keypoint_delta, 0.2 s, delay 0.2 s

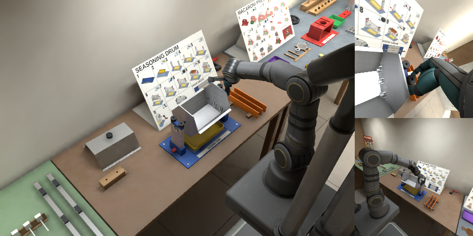R 201 927 1051, 1 100 -2, 19 2 98, 17, tips 13 19 104, 13 60 106, 5 36 62. Base. Camera 1116, -1 72 69, 100 1 0

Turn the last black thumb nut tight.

R501498500527501502473501503t500500500i500499500m500500500 B500500500
